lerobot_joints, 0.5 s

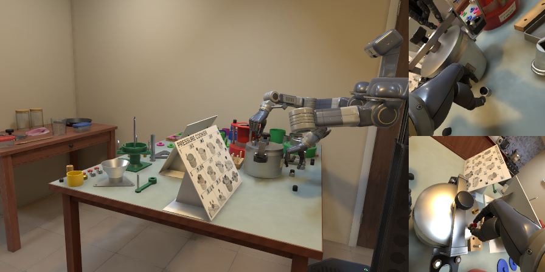R joints 29 84 -80 73 97 -61 -27, 578 -38 187, 4 3 -100, 40 92 4, 3, tips 16 33 124, 16 58 126, 7 44 66, -10 42 59, -21 41 53. L joints 15 81 -112 116 34 -81 104, 382 -4 58, 0 0 -100, -99 15 0, 26, tips 15 -19 124, 15 -75 126, 7 -44 75, -10 -41 66, -21 -39 60. Torso joints 559. Base. Camera 369 1457 493, 32 -92 -21, -94 -33 4
{"right_j1.pos": 28.7, "right_j2.pos": 84.5, "right_j3.pos": -80.0, "right_j4.pos": 72.9, "right_j5.pos": 97.1, "right_j6.pos": -61.4, "right_j7.pos": -26.9, "right_grip.pos": 3, "right_thumb_x.pos": 15.6, "right_thumb_y.pos": 32.9, "right_thumb_z.pos": 124.5, "right_index_x.pos": 15.9, "right_index_y.pos": 57.8, "right_index_z.pos": 125.6, "right_middle_x.pos": 6.6, "right_middle_y.pos": 44.0, "right_middle_z.pos": 66.0, "right_ring_x.pos": -9.8, "right_ring_y.pos": 41.7, "right_ring_z.pos": 58.6, "right_little_x.pos": -21.3, "right_little_y.pos": 41.0, "right_little_z.pos": 53.1, "left_j1.pos": 15.1, "left_j2.pos": 80.7, "left_j3.pos": -112.0, "left_j4.pos": 115.7, "left_j5.pos": 34.0, "left_j6.pos": -81.3, "left_j7.pos": 104.1, "left_grip.pos": 27, "left_thumb_x.pos": 15.0, "left_thumb_y.pos": -18.6, "left_thumb_z.pos": 124.4, "left_index_x.pos": 15.2, "left_index_y.pos": -75.2, "left_index_z.pos": 125.7, "left_middle_x.pos": 6.7, "left_middle_y.pos": -43.9, "left_middle_z.pos": 74.6, "left_ring_x.pos": -9.8, "left_ring_y.pos": -40.6, "left_ring_z.pos": 66.3, "left_little_x.pos": -21.5, "left_little_y.pos": -38.8, "left_little_z.pos": 59.6, "t1.pos": 558.9, "forward.pos": 0.0, "left.pos": 0.0, "turn_left.pos": 0.0}

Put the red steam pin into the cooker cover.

{"right_j1.pos": 28.7, "right_j2.pos": 84.3, "right_j3.pos": -80.1, "right_j4.pos": 73.0, "right_j5.pos": 97.0, "right_j6.pos": -61.3, "right_j7.pos": -27.0, "right_grip.pos": 0, "right_thumb_x.pos": 15.6, "right_thumb_y.pos": 34.9, "right_thumb_z.pos": 124.0, "right_index_x.pos": 15.9, "right_index_y.pos": 55.8, "right_index_z.pos": 125.1, "right_middle_x.pos": 6.6, "right_middle_y.pos": 44.0, "right_middle_z.pos": 65.4, "right_ring_x.pos": -10.0, "right_ring_y.pos": 42.1, "right_ring_z.pos": 58.4, "right_little_x.pos": -21.3, "right_little_y.pos": 41.4, "right_little_z.pos": 52.3, "left_j1.pos": 15.1, "left_j2.pos": 80.7, "left_j3.pos": -112.0, "left_j4.pos": 115.7, "left_j5.pos": 34.0, "left_j6.pos": -81.3, "left_j7.pos": 104.1, "left_grip.pos": 27, "left_thumb_x.pos": 15.2, "left_thumb_y.pos": -18.3, "left_thumb_z.pos": 124.4, "left_index_x.pos": 15.3, "left_index_y.pos": -75.3, "left_index_z.pos": 125.7, "left_middle_x.pos": 6.6, "left_middle_y.pos": -43.9, "left_middle_z.pos": 74.1, "left_ring_x.pos": -9.8, "left_ring_y.pos": -40.6, "left_ring_z.pos": 66.4, "left_little_x.pos": -21.3, "left_little_y.pos": -38.8, "left_little_z.pos": 59.7, "t1.pos": 558.8, "forward.pos": 0.0, "left.pos": 0.0, "turn_left.pos": 0.0}
